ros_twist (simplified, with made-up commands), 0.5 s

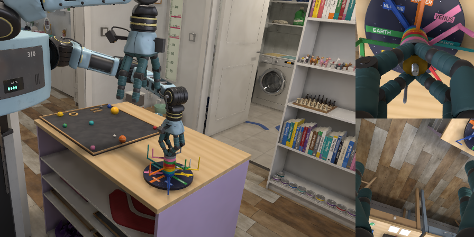R 564 -93 1218, 0 0 -100, 0 100 0, 112, tips 19 -66 131, 19 66 131, -19 66 131, -19 -66 131. L 556 244 894, 0 0 -100, -96 27 0, 0, tips 19 6 130, 19 -7 130, -19 -6 130, -19 8 130. Base. Camera 832 -709 1400, -25 90 -35, 95 30 9

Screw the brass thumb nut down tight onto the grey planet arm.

right_twist: {linear: {x: -0.001, y: -0.001, z: 0.000}, angular: {x: 0.00, y: 0.00, z: 0.00}}
right_gripper: {position: 0.112}
right_thumb: {thumb_x: 0.000, thumb_y: 0.000, thumb_z: 0.000}
right_index: {index_x: 0.000, index_y: 0.000, index_z: 0.000}
right_middle: {middle_x: 0.000, middle_y: 0.000, middle_z: 0.000}
right_ring: {ring_x: 0.000, ring_y: 0.000, ring_z: 0.000}
left_twist: {linear: {x: 0.000, y: -0.001, z: 0.000}, angular: {x: 0.00, y: 0.00, z: 0.00}}
left_gripper: {position: 0.021}
left_thumb: {thumb_x: 0.000, thumb_y: 0.016, thumb_z: 0.002}
left_index: {index_x: 0.000, index_y: -0.019, index_z: 0.004}
left_middle: {middle_x: 0.000, middle_y: -0.019, middle_z: 0.002}
left_ring: {ring_x: 0.000, ring_y: 0.017, ring_z: 0.004}
cmd_vel: {linear: {x: 0.000, y: 0.000}, angular: {z: 0.000}}
